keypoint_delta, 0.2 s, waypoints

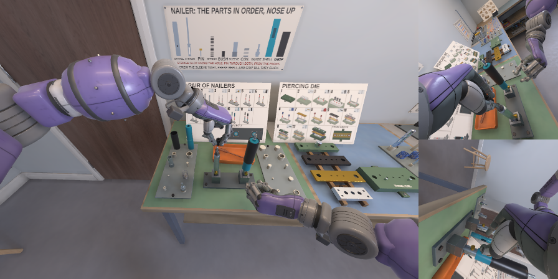R 146 410 236, -22 34 91, -97 0 -23, 12, tips 15 28 124, 15 66 125, 6 43 74, -10 40 66. L 27 292 316, 5 100 1, -97 5 -23, 5, tips 15 -36 124, 23 -55 125, 7 -57 125, -10 -42 56. Base. Head 10 42. Camera 1296, 0 67 74, 100 0 0

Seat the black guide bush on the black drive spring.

R500500500496500499504500501t500500500i500500500m500500500r500500500 L499504499505500501495501498t501490497i500504499m500505498r500500501
